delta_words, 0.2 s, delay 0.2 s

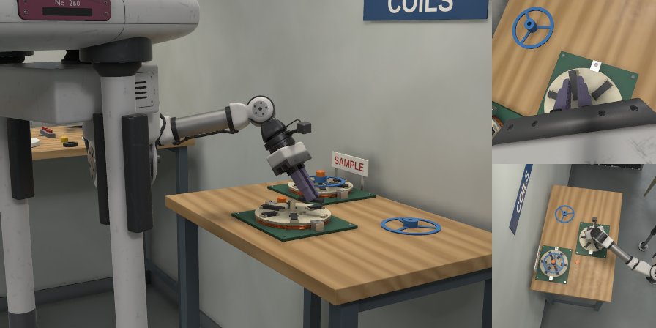R 148 369 1481, 51 81 -29, -50 0 -87, 13. Base. Camera 441, 0 20 98, 100 0 0

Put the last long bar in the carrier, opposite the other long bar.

R right 2 down 15 near 4 cw 1 close 12 B500500500
